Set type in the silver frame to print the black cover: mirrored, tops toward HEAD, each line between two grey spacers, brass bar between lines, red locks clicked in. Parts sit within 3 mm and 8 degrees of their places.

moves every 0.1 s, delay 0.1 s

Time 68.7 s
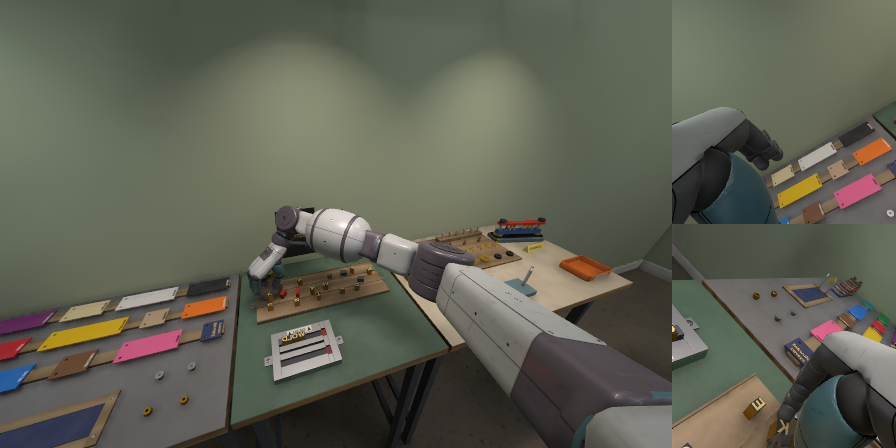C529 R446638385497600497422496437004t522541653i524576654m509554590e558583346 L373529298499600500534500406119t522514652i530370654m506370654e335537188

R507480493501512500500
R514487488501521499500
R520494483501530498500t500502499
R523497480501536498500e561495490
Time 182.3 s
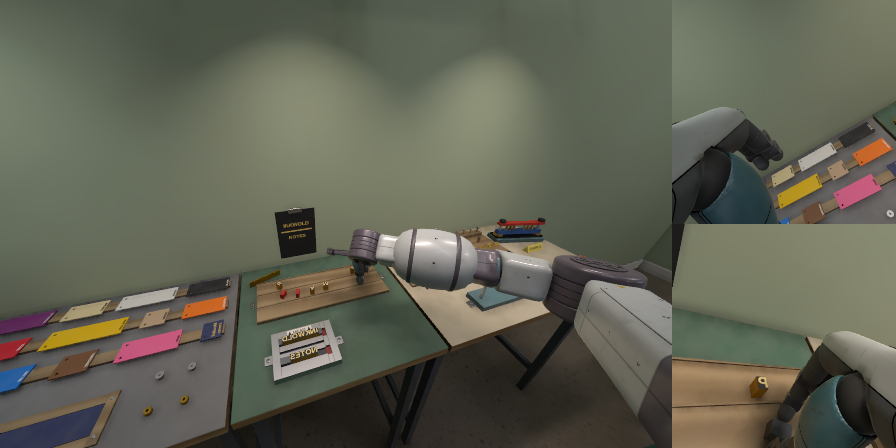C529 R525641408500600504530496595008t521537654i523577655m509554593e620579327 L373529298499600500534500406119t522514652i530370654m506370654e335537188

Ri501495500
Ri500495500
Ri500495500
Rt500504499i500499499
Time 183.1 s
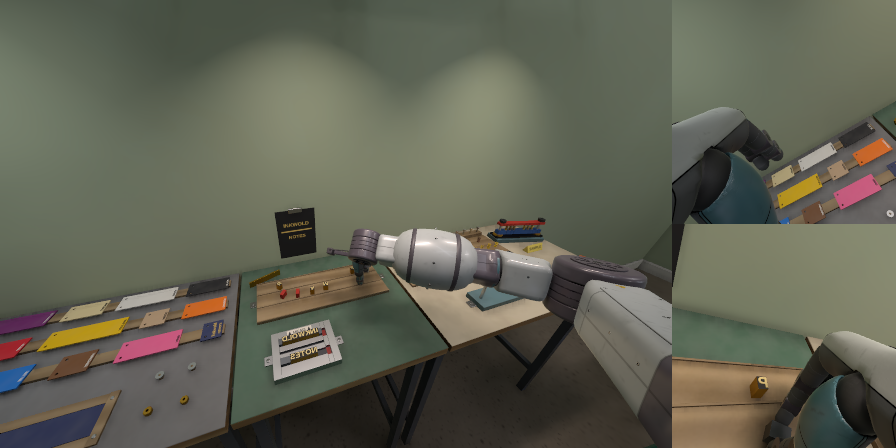C529 R525641408500600504530496595005t521537653i524572655m509554591e620579327 L373529298499600500534500406119t522514652i530370654m506370654e335537188

R499480498i500497499
R497478493500499500500
R494482485499497500500
R489490475498495500500
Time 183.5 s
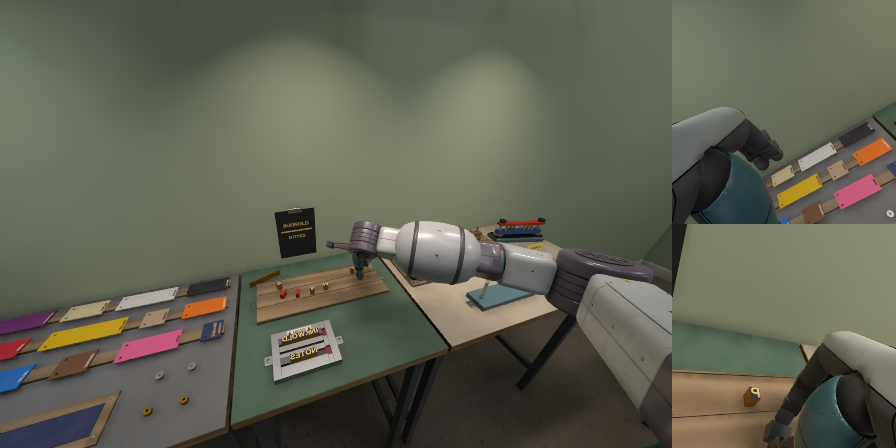C529 R524634407500600505530496595005t521538653i524572655m509554588e620575328 L373529298499600500534500406119t522514652i530370654m506370654e335537188

R484495465498493500500
R480499457497491500500
R477500453497490500500e500500500
R477500452496490500500
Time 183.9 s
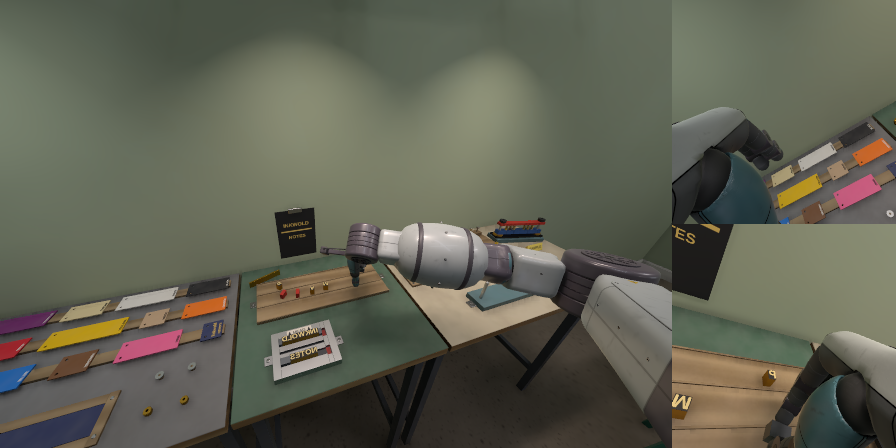C529 R517630393499600502520498598005t521538653i524572655m509554588e622576327 L373529298499600500534500406119t522514652i530370654m506370654e335537188

R477500451496490500500
R477501451496490500500
R477501451496490499500e491505505
R477501451496490499500e488504506
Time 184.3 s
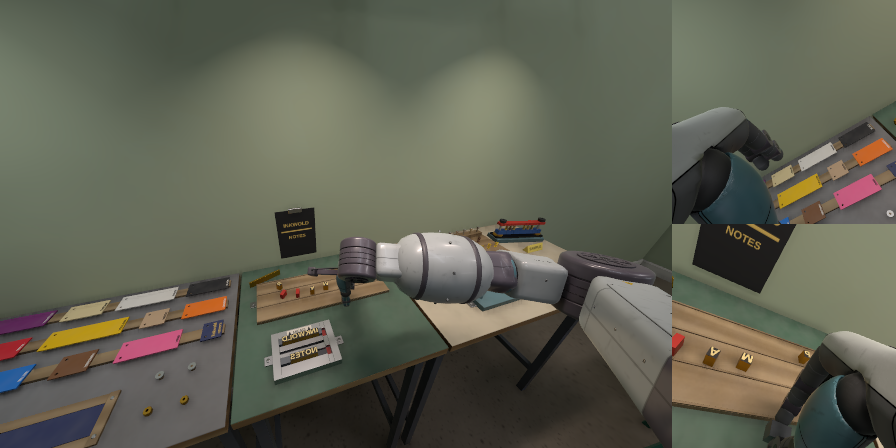C529 R508630372500600498506502600005t521538653i524572655m509554588e621577327 L373529298499600500534500406119t522514652i530370654m506370654e335537188

R476500451497490500500e486507506
R477502453497491500500e484508507
R480504457497492499500
R483504466497493499500
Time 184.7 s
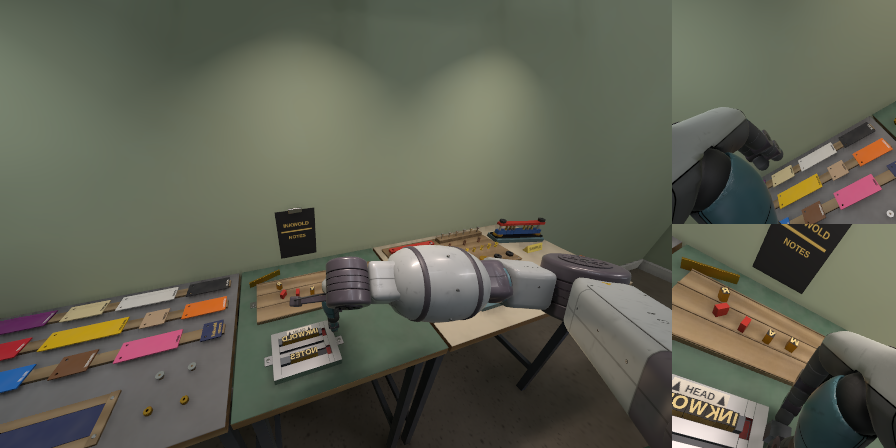C529 R499631354501600495494505600005t521538653i524572655m509554588e615580330 L373529298499600500534500406119t522514652i530370654m506370654e335537188

R488505475497494499500
R493504485
R497503494
hold
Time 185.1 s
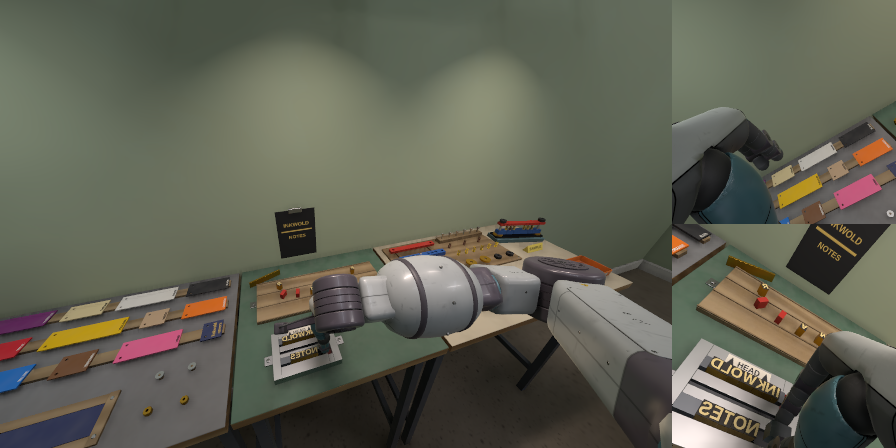C529 R492633341503600491484509598005t521538653i524572655m509554588e610583332 L373529298499600500534500406119t522514652i530370654m506370654e335537188

R500501500
hold
hold
R499505501499499501500
R499511503
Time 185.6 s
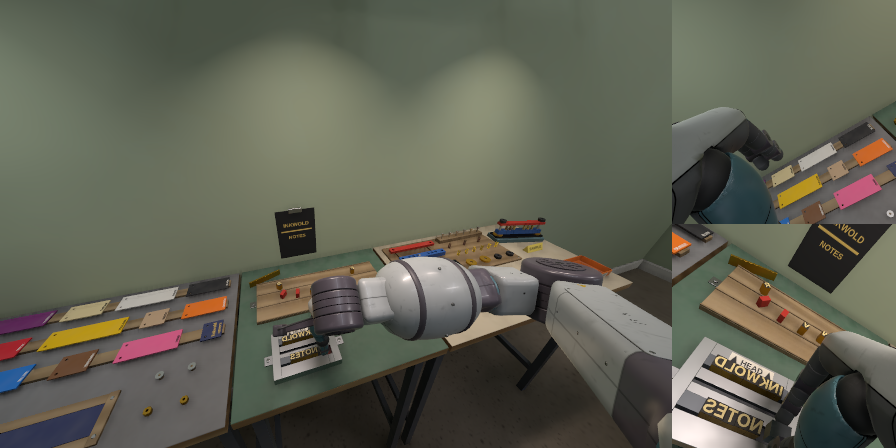C529 R492633340503600491484509598005t521538653i524572655m509554588e610583332 L373529298499600500534500406119t522514652i530370654m506370654e335537188

R500512503
R500508501
R500505501
R500504501
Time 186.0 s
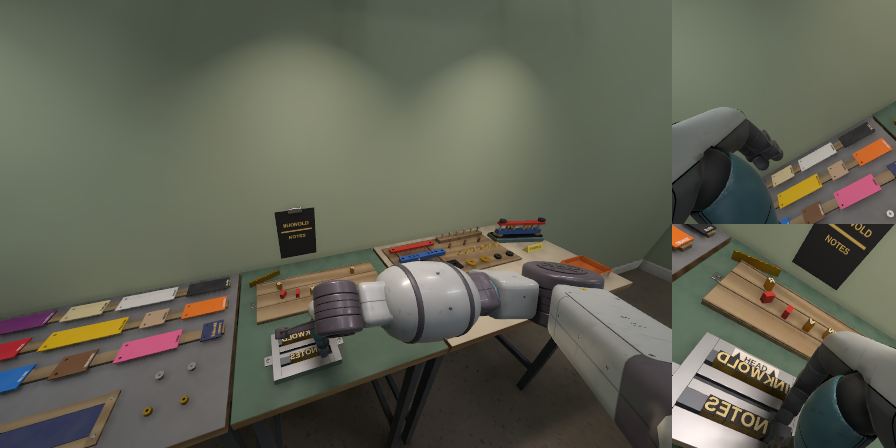C529 R492637341502599490483510598005t521538653i524572655m509554588e610585331 L373529298499600500534500406119t522514652i530370654m506370654e335537188

R500503502
hold
R500501500503500501500
R500502498507500502500e502501498
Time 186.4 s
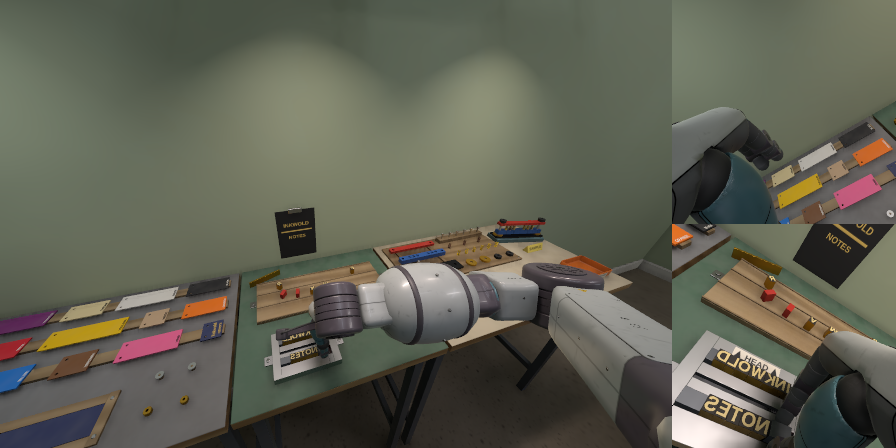C529 R492638342502600490483510598005t521538653i524572655m509554588e611585331 L373529298499600500534500406119t522514652i530370654m506370654e335537188

R501501496509500503500
R501501496509500503500
R500501497506500502500
hold
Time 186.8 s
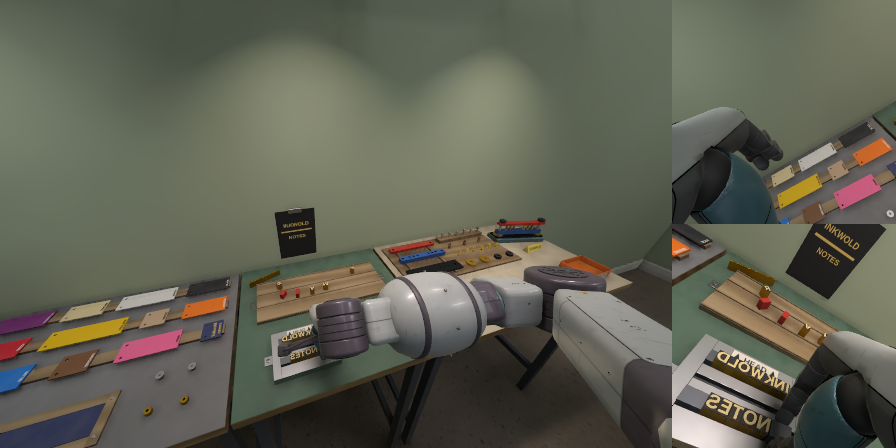C529 R492639341499600501483498599005t521538653i524572655m509554588e612587329 L373529298499600500534500406119t522514652i530370654m506370654e335537188

hold
R499501500
hold
hold
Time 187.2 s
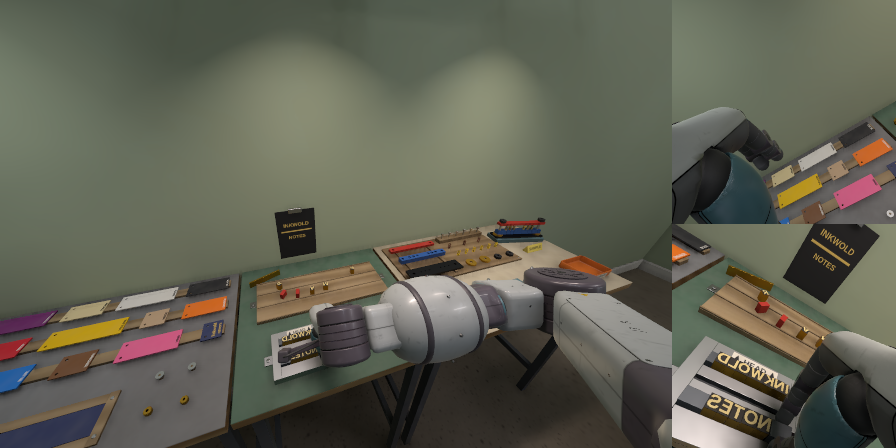C529 R492639341498600504483496599005t521538653i524572655m509554588e612587329 L373529298499600500534500406119t522514652i530370654m506370654e335537188

hold
R500499500
R500497500
R500494500
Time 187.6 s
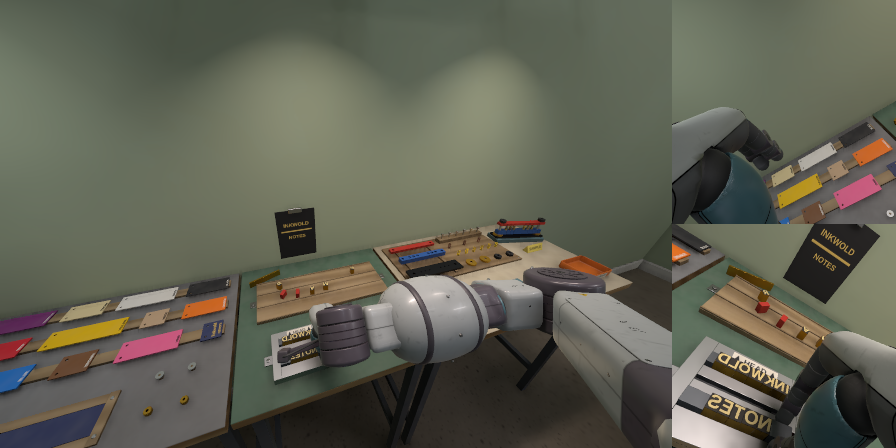C529 R492639341498600503483496599005t521538653i524572655m509554588e612587329 L373529298499600500534500406119t522514652i530370654m506370654e335537188

R500493500
hold
hold
hold
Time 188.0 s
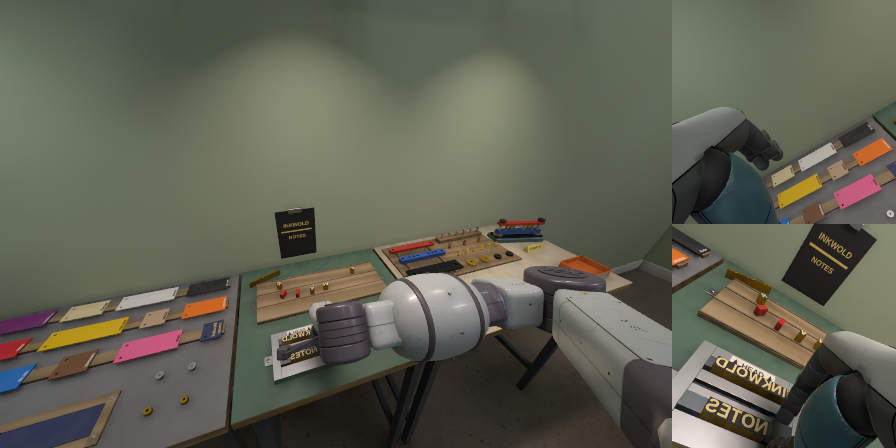C529 R492637341498600504483496599005t521538653i524572655m509554588e612587329 L373529298499600500534500406119t522514652i530370654m506370654e335537188

R502499504
R505497508500500501500
R509495513499500502500
R512495517499499503500
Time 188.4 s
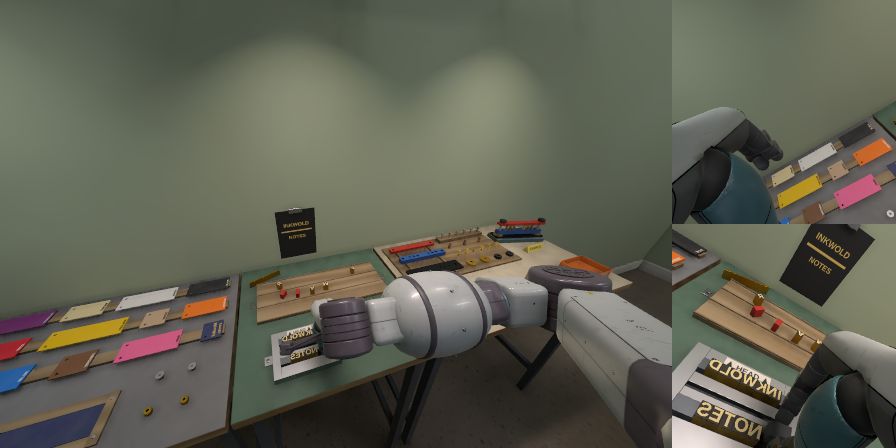C529 R493636343497600504483496599005t521538653i524572655m509554588e613586329 L373529298499600500534500406119t522514652i530370654m506370654e335537188

R512496517e520486493
R510499514499500502500
R505501508
R502502503
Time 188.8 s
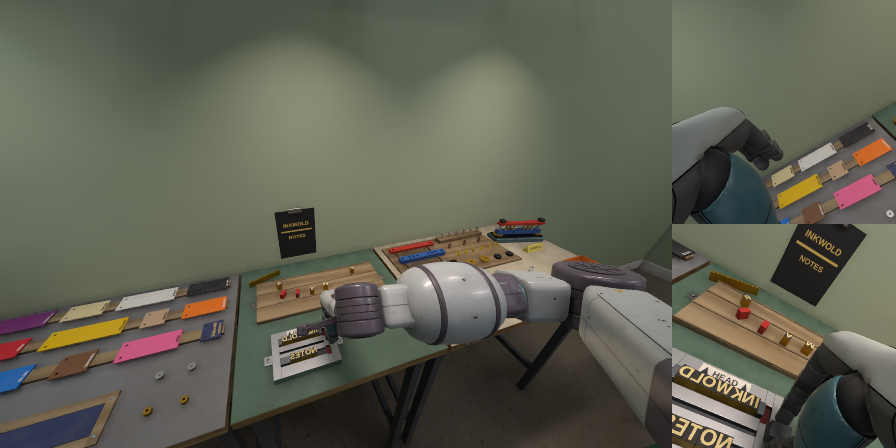C529 R497635349494600502483497598005t521538653i524572655m509554588e620581326 L373529298499600500534500406119t522514652i530370654m506370654e335537188

hold
hold
hold
R500502500501500499500
R500505501501500498500
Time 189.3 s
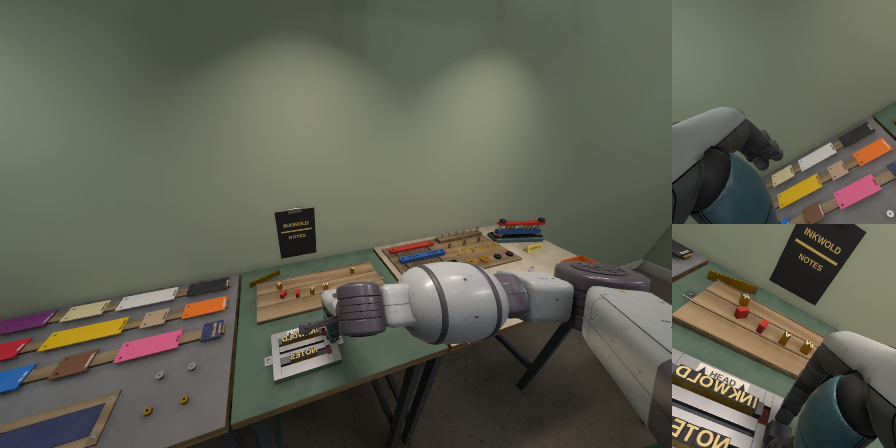C529 R498635349494600502483497598005t521538653i524572655m509554588e621581325 L373529298499600500534500406119t522514652i530370654m506370654e335537188

R500506501
R500506500
R500505499
R500504500
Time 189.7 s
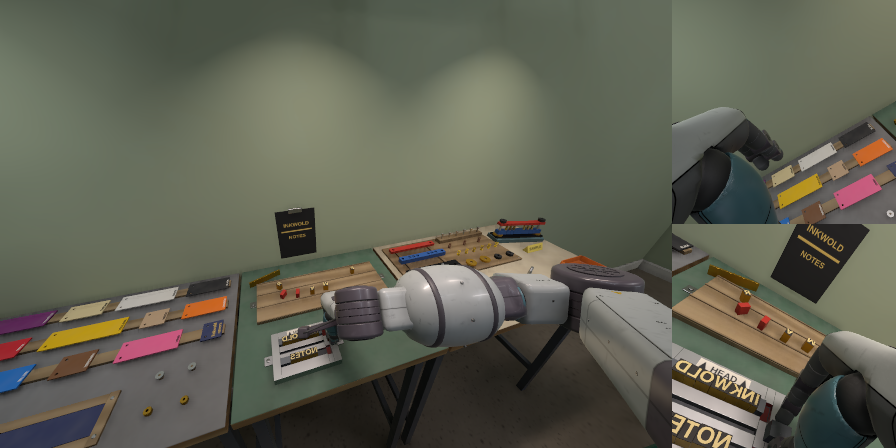C529 R498638350496600503483497598005t521538653i524572655m509554588e621582325 L373529298499600500534500406119t522514652i530370654m506370654e335537188

R500502500
R500502500
hold
hold
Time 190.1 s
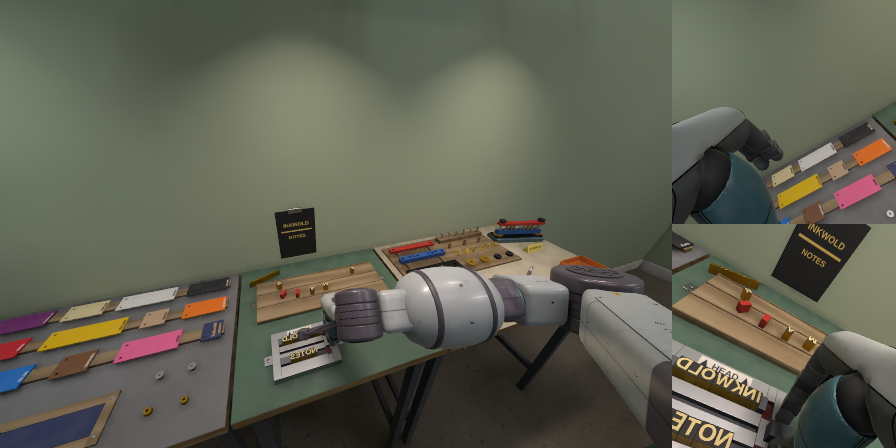C529 R498639350496600503483497598005t521538653i524572655m509554588e620583325 L373529298499600500534500406119t522514652i530370654m506370654e335537188

hold
Rt500501500i500499500
Rt499500500i500499500
Rt500499500i500501500
hold
Rt500499500i500501500
Rt501498500i500502500
Rt500494500i499505500
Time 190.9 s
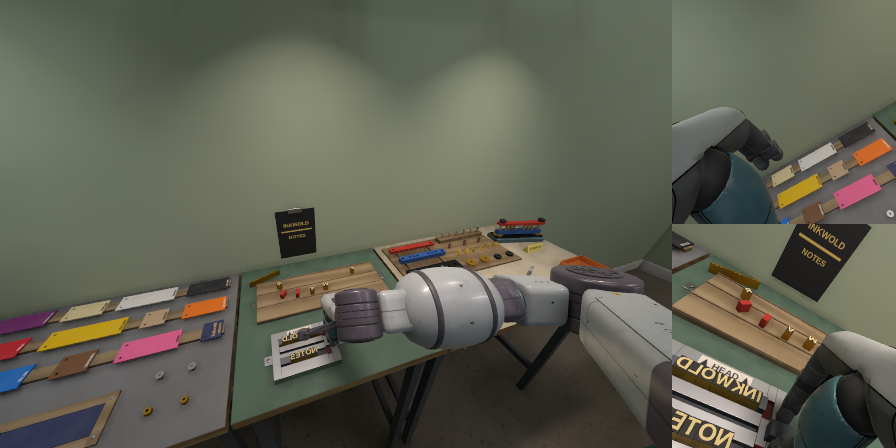C529 R498639350496600503483497598006t521537653i524573655m509554588e621583325 L373529298499600500534500406119t522514652i530370654m506370654e335537188

Ri499507500m500500502
Rt500495500m500500503
Rt501497500
Rm500500503
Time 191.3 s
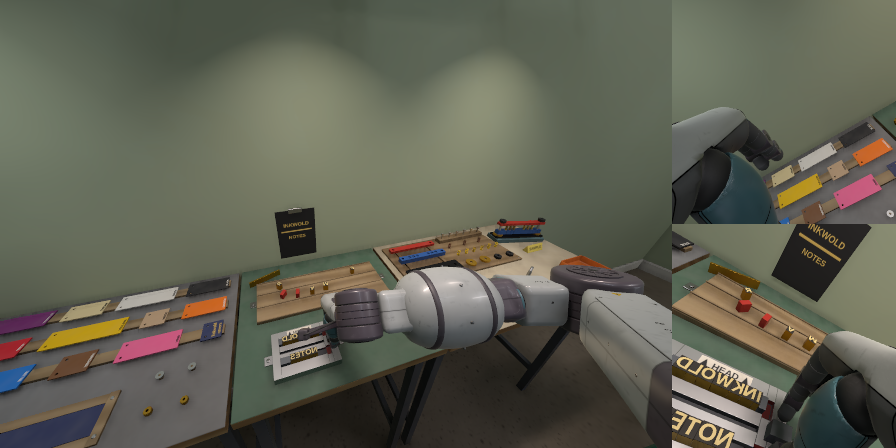C529 R498639350496600503483497598014t521532653i523580655m509554590e621583325 L373529298499600500534500406119t522514652i530370654m506370654e335537188

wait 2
Rt501500500
Rt500501500
R500500500501501499500
R500500499
R499499498501501498500t500501500
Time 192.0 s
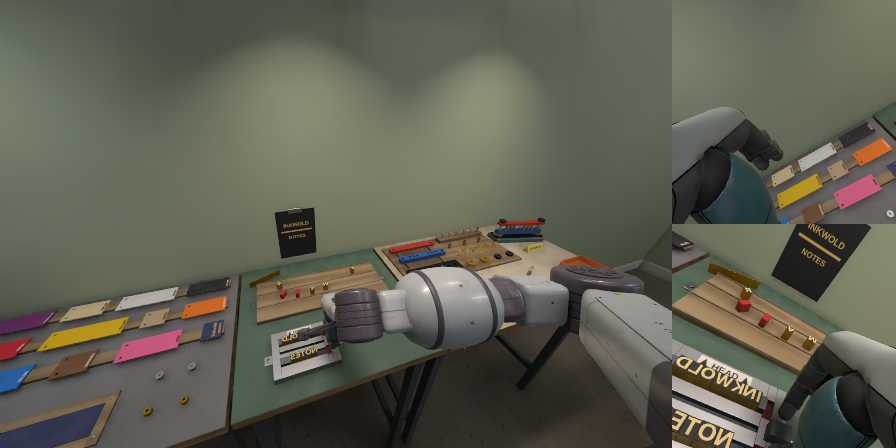C529 R498639350496600503483496599016t522531653i523581655m509554593e620583325 L373529298499600500534500406119t522514652i530370654m506370654e335537188

Rt500501500
R500499499501501499500t500502500
R501499500
Rt500502500
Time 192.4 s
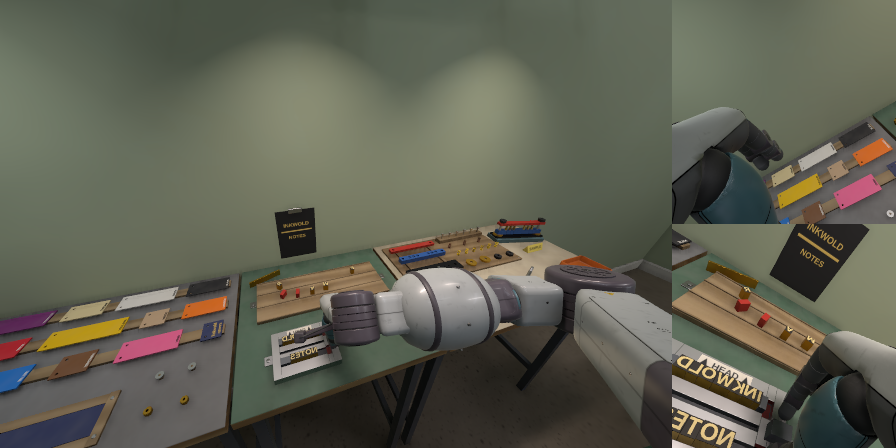C529 R498638349498600505485495599014t522533653i523581655m509554593e619583326 L373529298499600500534500406119t522514652i530370654m506370654e335537188

hold
Rt499501500
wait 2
Rt500503500i501496500
Rt500505500i501494500
hold
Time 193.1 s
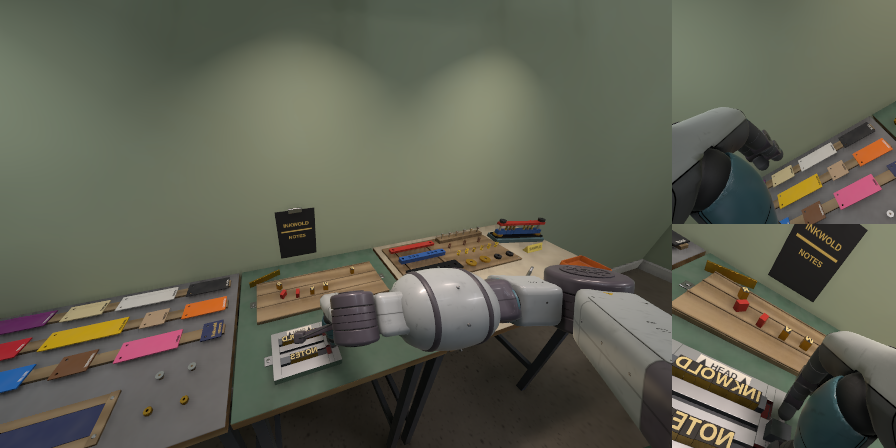C529 R498638349498600505485495599012t521535653i523581655m509554593e619583326 L373529298499600500534500406119t522514652i530370654m506370654e335537188

Rt500504500i500494500
Rt500504500i500495500
Rt500500499i500499500
Rt500502499i500498499m500500498
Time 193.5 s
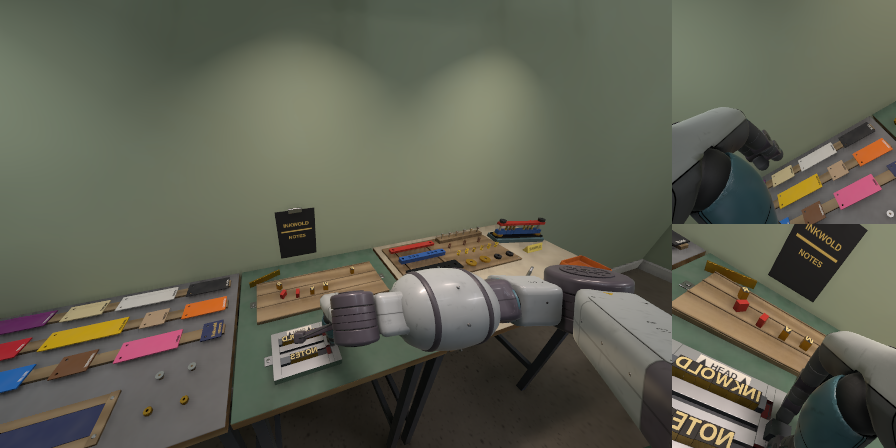C529 R498638349498600505485495599004t521539653i524574655m509554593e619583326 L373529298499600500534500406119t522514652i530370654m506370654e335537188

R500500500m500500497
R500497500t500504500i501496499m500500497
R500493500m500500497
R500487499
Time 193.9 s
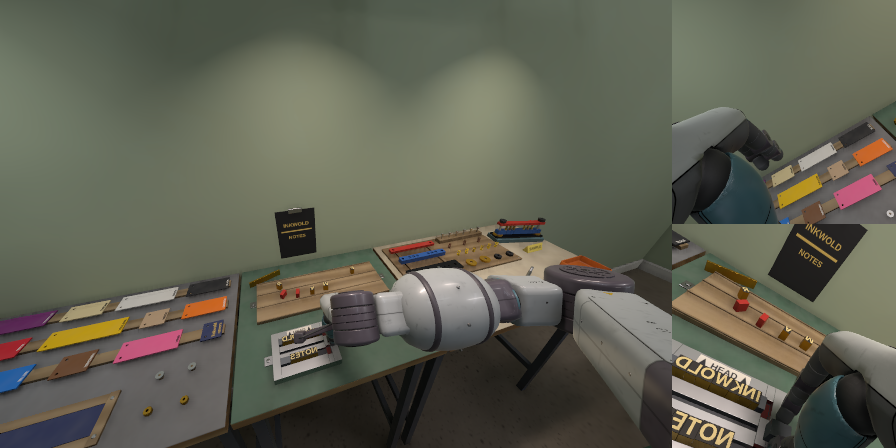C529 R498638349498600505485495599004t521539653i524574655m509554590e618583326 L373529298499600500534500406119t522514652i530370654m506370654e335537188

R499480499499500500500
R498479497498500499500e496490507
R495485493497500498500e491492509
R491494488495499498500
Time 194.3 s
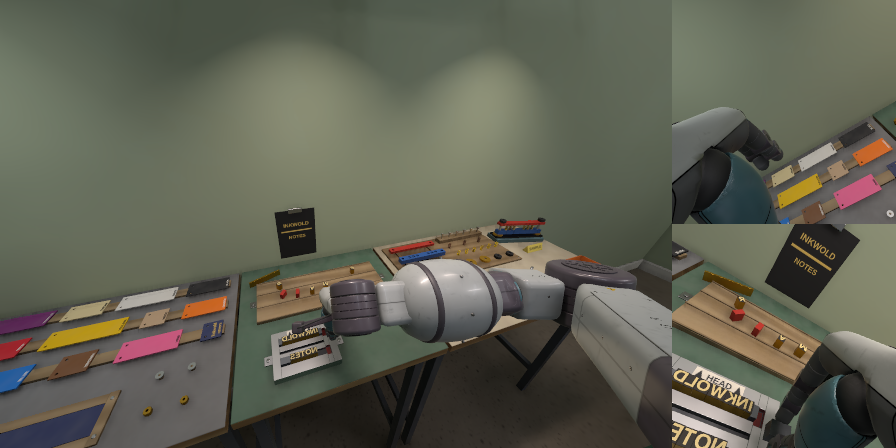C529 R497631349499600504485496599004t521540654i524574655m509554588e618581328 L373529298499600500534500406119t522514652i530370654m506370654e335537188

R489502484493499498500
R489508485493500497500
R492509488495500497500
R494507492497499499500
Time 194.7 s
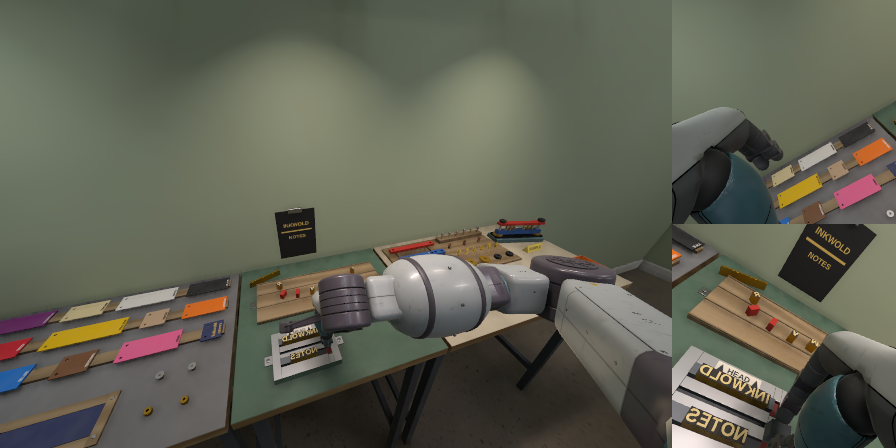C529 R494630343501600496484504599004t521540654i524574655m509554588e612582331 L373529298499600500534500406119t522514652i530370654m506370654e335537188

R498505496498500500500
R500503499499500500500
hold
hold
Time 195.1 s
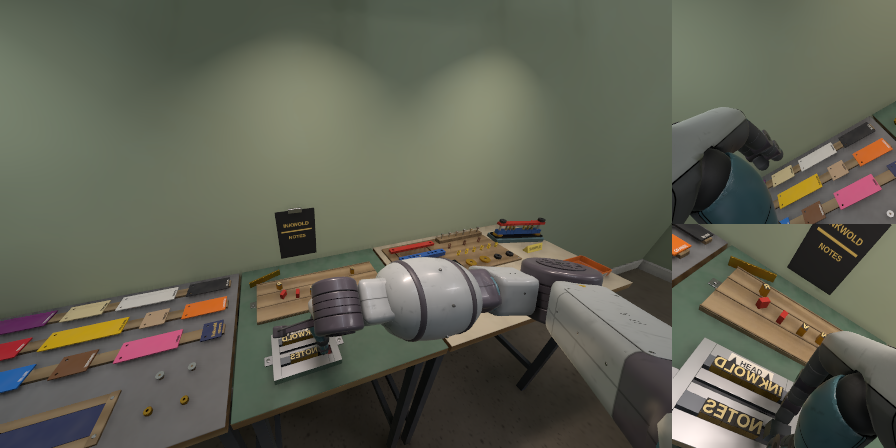C529 R492633340503600492484508598004t521540654i524574655m509554588e610583332 L373529298499600500534500406119t522514652i530370654m506370654e335537188

hold
R499505501499501500500
R499510502498502499500
R500511502
R500508501
